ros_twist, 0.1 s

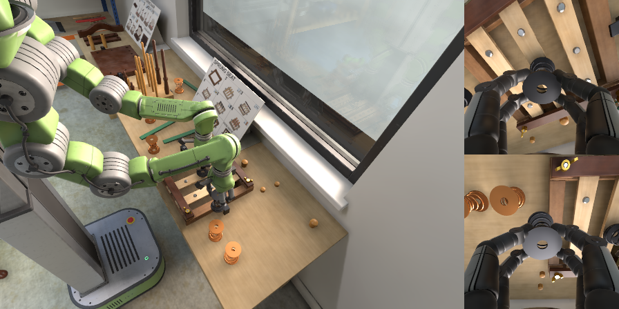R 445 -312 141, 0 0 -100, -1 100 0, 22, tips 19 -18 145, 18 20 145, -18 21 145, -18 -18 145. L 479 -135 121, 0 0 -100, 49 87 0, 28, tips 19 22 145, 18 -22 146, -18 -21 146, -18 23 145. Base. Camera 165 -698 911, 42 51 -75, 84 -54 9

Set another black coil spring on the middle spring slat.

right_twist: {linear: {x: 0.000, y: 0.000, z: 0.000}, angular: {x: 0.00, y: 0.00, z: 0.00}}
right_gripper: {position: 0.008}
right_thumb: {thumb_x: 0.000, thumb_y: 0.000, thumb_z: 0.000}
right_index: {index_x: 0.000, index_y: 0.000, index_z: 0.010}
right_middle: {middle_x: 0.000, middle_y: 0.000, middle_z: 0.010}
right_ring: {ring_x: 0.000, ring_y: 0.000, ring_z: 0.010}
left_twist: {linear: {x: 0.004, y: -0.002, z: -0.022}, angular: {x: 0.00, y: 0.00, z: 0.00}}
left_gripper: {position: 0.014}
left_thumb: {thumb_x: 0.000, thumb_y: 0.000, thumb_z: 0.000}
left_index: {index_x: 0.000, index_y: 0.000, index_z: 0.010}
left_middle: {middle_x: 0.000, middle_y: 0.000, middle_z: 0.010}
left_ring: {ring_x: 0.000, ring_y: 0.000, ring_z: 0.010}
cmd_vel: {linear: {x: 0.000, y: 0.000}, angular: {z: 0.00}}
